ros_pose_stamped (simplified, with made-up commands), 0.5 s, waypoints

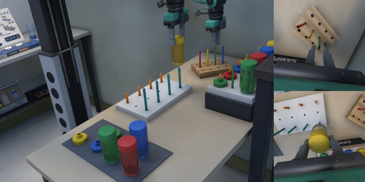R 530 143 246, 1 0 -100, 8 100 0, 55. L 566 425 146, 0 0 -100, 8 100 0, 22. Base. Camera 1153 -837 626, -60 66 -46, 78 62 -11
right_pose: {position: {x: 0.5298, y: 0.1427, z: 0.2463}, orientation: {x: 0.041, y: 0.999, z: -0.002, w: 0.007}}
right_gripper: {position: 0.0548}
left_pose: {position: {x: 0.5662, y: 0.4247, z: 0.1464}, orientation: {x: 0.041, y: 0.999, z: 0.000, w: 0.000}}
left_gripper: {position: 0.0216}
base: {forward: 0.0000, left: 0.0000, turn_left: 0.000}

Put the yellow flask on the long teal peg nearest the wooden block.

right_pose: {position: {x: 0.5307, y: 0.1440, z: 0.1531}, orientation: {x: 0.041, y: 0.999, z: -0.002, w: 0.006}}
right_gripper: {position: 0.0449}
left_pose: {position: {x: 0.5662, y: 0.4247, z: 0.0876}, orientation: {x: 0.042, y: 0.999, z: 0.000, w: 0.000}}
base: {forward: 0.0000, left: -0.0001, turn_left: 0.000}
